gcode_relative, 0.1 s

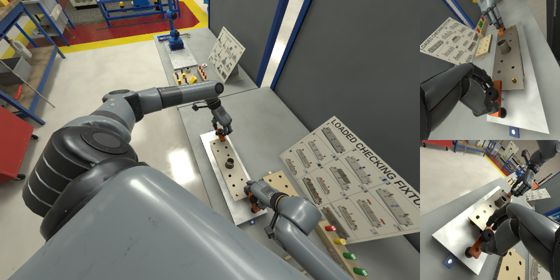R 320 -29 98, 0 0 -100, 45 89 0, 40, tips 16 18 123, 26 75 124, 6 75 124, -13 40 66. L 535 258 97, -1 1 -100, 11 99 1, 40, tips 17 -18 123, 26 -75 124, 6 -75 124, -13 -40 66. Base. Camera 109 39 729, 46 31 -83, 56 -83 0

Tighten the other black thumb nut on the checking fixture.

T1 G91 G1 X0.5 Y-0.2 Z-0.3 A-0.1 B0.3 C10.6 S40.3
T2 G91 G1 X0.0 Y0.0 Z0.0 A0.2 B-0.3 C10.1 S40.7
